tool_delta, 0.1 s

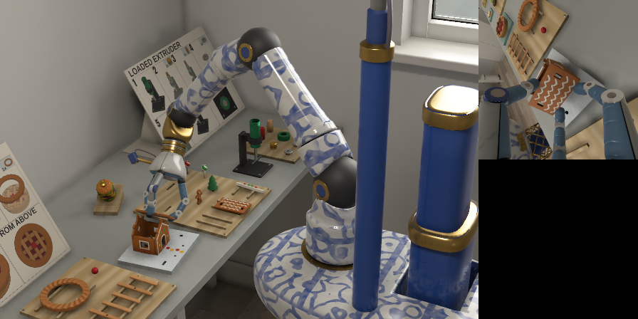R -234 1018 1629, -24 74 -63, 25 67 70, 57, tips 0 -42 146, 27 19 145, -27 19 145. Base. Camera 1085, -2 48 88, 100 4 0

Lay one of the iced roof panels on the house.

R500500500499500500485t500511498i497492499m503493499 B500500500
